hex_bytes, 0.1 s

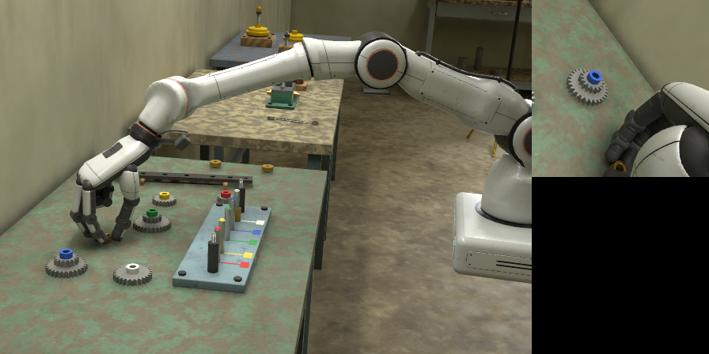R -281 608 1410, 0 100 0, -91 0 -42, 9, tips 22 52 175, 33 80 176, 9 85 178, -14 57 90, -30 56 81. Base. Camera 628, 2 32 95, 100 -5 0

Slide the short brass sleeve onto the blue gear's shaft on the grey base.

800800800800800800FF17F48008028008008008008008008018047F3800800800800800800
